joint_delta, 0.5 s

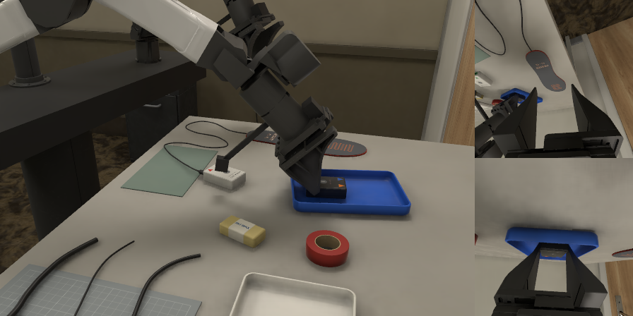R joints 25 66 56 14 93 4, 639 -31 783, 65 25 -72, -35 94 1, 41. L joints 14 4 123 21 92 5, 411 215 890, 52 -9 -85, 16 99 -1, 56. Camera 816 -656 1129, -41 81 -43, 89 45 0

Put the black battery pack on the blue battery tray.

R500500501497500500515
